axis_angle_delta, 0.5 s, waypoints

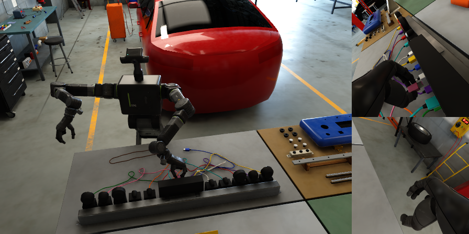R 442 -368 219, 10 9 -99, 76 -65 1, 44, tips 15 17 124, 23 76 125, 7 76 126, -10 41 66, -21 39 60. L 603 303 99, 13 2 -99, 24 -97 1, 12, tips 15 -33 124, 23 -60 125, 5 -60 125, -10 -42 56, -22 -42 51. Base. Camera 1663 400 1191, -83 -8 -55, -7 100 -3

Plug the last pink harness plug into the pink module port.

right position: 0.0 -0.1 0.0; rotation: 0.11 0.11 -0.99 0.2; gripper: 4.5; thumb: 0.0 0.0 0.0; index: 0.0 0.1 0.0; middle: 0.0 -0.1 -0.1; ring: 0.0 0.0 0.0; little: 0.0 0.1 0.0
left position: 2.1 0.3 0.0; rotation: 0.30 0.17 -0.94 1.9; gripper: 0.0; thumb: 0.3 -2.6 -1.0; index: -0.2 1.4 -0.6; middle: 0.0 1.3 -0.6; ring: 0.0 0.0 0.0; little: 0.1 0.1 0.1
base: 0.0 0.0 0.0
